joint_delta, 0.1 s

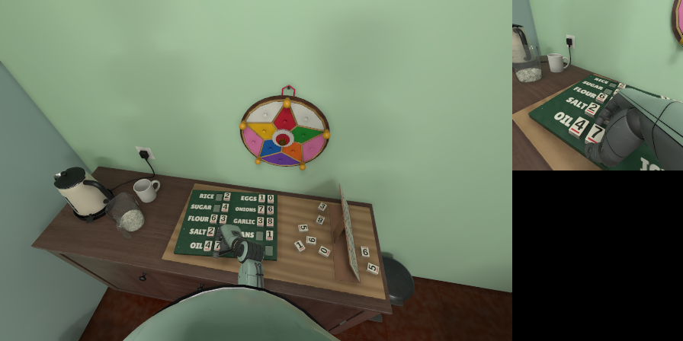R joints 16 -8 95 33 -53 -8, 529 16 49, 9 46 -88, 98 -17 0, 25, tips 20 27 149, 20 88 150, 8 54 75, -13 51 67. Torso joints 811. Base. Head -16 49. Camera 105 -22 968, 63 -19 -75, -28 -96 0

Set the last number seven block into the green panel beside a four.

R500500500500500500505t500496500i500503500m500500502r500500501 B500500500
